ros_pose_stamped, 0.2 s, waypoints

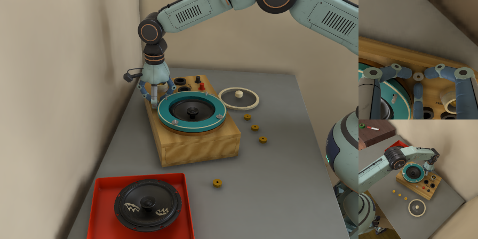R 656 31 88, 0 0 -100, 25 -97 0, 27, tips 0 -22 132, 19 11 132, -19 11 132. Base. Camera 318 918 688, 23 -78 -58, -96 -28 1
pose: {position: {x: 0.6563, y: 0.0307, z: 0.0885}, orientation: {x: -0.992, y: -0.126, z: 0.001, w: 0.001}}
gripper: {position: 0.0274}
thumb: {thumb_x: 0.0000, thumb_y: -0.0219, thumb_z: 0.1322}
index: {index_x: 0.0186, index_y: 0.0107, index_z: 0.1320}
middle: {middle_x: -0.0188, middle_y: 0.0111, middle_z: 0.1320}
base: {forward: 0.0000, left: 0.0000, turn_left: 0.000}

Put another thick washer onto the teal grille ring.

pose: {position: {x: 0.6566, y: 0.0304, z: 0.0873}, orientation: {x: -0.992, y: -0.126, z: 0.000, w: 0.001}}
gripper: {position: 0.0276}
thumb: {thumb_x: 0.0000, thumb_y: -0.0225, thumb_z: 0.1323}
index: {index_x: 0.0187, index_y: 0.0108, index_z: 0.1320}
middle: {middle_x: -0.0188, middle_y: 0.0110, middle_z: 0.1329}
